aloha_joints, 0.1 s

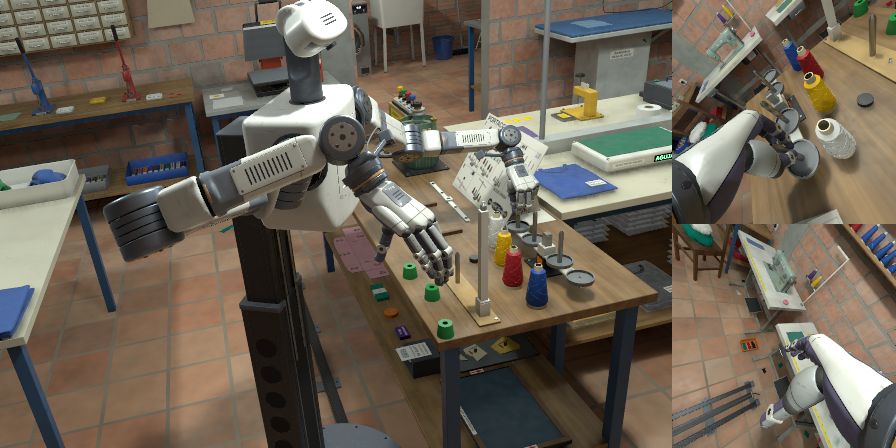R joints 65 110 -39 135 -92 78 -132, 359 -419 476, 0 -1 -100, 96 -29 0, 96, tips 15 -12 123, 21 106 124, 4 106 125, -13 107 122, -28 104 102. L joints 18 53 -2 57 88 -82 -86, 478 552 113, 0 0 -100, -54 84 0, 0, tips 24 -41 123, 24 -56 125, 5 -53 123, -10 -40 58, -21 -40 53. Torso joints 831. Base. Camera 549 -1262 976, -31 84 -44, 95 30 -10
[0.319, 0.931, -0.034, 0.987, 1.528, -1.431, -1.506, 0.00, 0.024, -0.041, 0.123, 0.024, -0.056, 0.125, 0.005, -0.053, 0.123, -0.010, -0.040, 0.058, -0.021, -0.040, 0.053, 1.141, 1.919, -0.677, 2.351, -1.600, 1.368, -2.303, 1.00, 0.015, -0.012, 0.123, 0.021, 0.106, 0.124, 0.004, 0.106, 0.125, -0.013, 0.107, 0.122, -0.028, 0.104, 0.102, 0.831, 0.000, 0.000, 0.000]

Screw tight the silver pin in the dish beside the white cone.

[0.507, 0.908, -0.162, 0.812, 1.495, -1.608, -1.798, 0.00, 0.012, -0.055, 0.117, 0.021, -0.043, 0.120, 0.005, -0.050, 0.121, -0.010, -0.041, 0.057, -0.021, -0.041, 0.052, 1.144, 1.926, -0.682, 2.352, -1.596, 1.362, -2.307, 1.00, 0.015, -0.012, 0.123, 0.021, 0.106, 0.124, 0.004, 0.106, 0.125, -0.013, 0.107, 0.122, -0.028, 0.104, 0.102, 0.831, 0.000, 0.000, 0.000]
